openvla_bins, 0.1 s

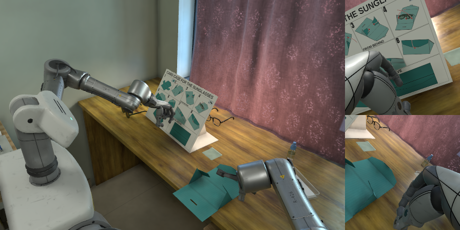R 242 272 916, -6 81 59, 52 -48 71, 0, tips 18 43 122, 20 58 124, 7 47 80, -11 43 72. L -30 45 1289, 13 91 38, -72 35 -59, 18, tips 16 -26 122, 17 -75 123, 7 -47 79, -11 -43 71. Base. Camera 1565, 2 -86 -51

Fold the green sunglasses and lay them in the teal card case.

128 128 128 128 128 128 1 128 132 126 129 124 125 128 128 127 128 128 128 117 120 141 130 130 131 43 128 129 128 128 128 128 128 128 129 128 128 128 128 128 128
